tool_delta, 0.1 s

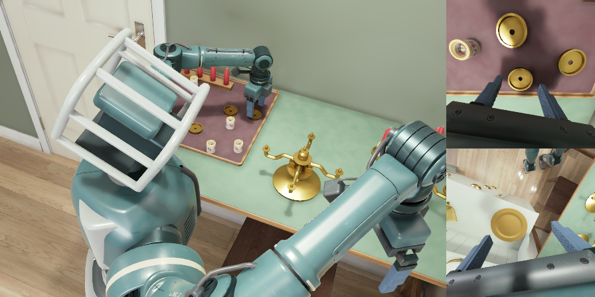R 247 567 356, 0 100 0, -20 0 98, 110. L 159 996 1186, 0 100 0, 56 0 83, 66. Base. Camera 1040, 3 71 70, 100 -4 0

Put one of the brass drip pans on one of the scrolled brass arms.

R500500500 L500499521500500500500
